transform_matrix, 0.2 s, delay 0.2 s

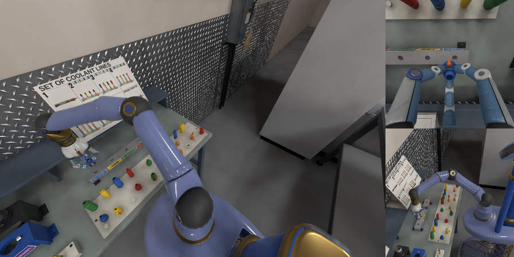R 592 143 126, -1 0 -100, 50 87 -1, 20, tips 0 -19 146, 16 9 146, -14 8 146. Base. Camera -9 91 730, 43 -52 -74, -77 -64 0
matrix: -0.865 0.501 -0.013 0.592 0.501 0.865 -0.004 0.143 0.009 -0.010 -1.000 0.126; gripper: 0.020; thumb: 0.000 -0.019 0.146; index: 0.016 0.009 0.146; middle: -0.014 0.008 0.146
base: 0.000 0.000 0.000

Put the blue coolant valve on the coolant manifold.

matrix: -0.861 0.508 -0.006 0.600 0.508 0.861 0.002 0.154 0.006 -0.001 -1.000 0.125; gripper: 0.005; thumb: 0.000 -0.008 0.141; index: 0.002 -0.001 0.138; middle: -0.002 0.001 0.140
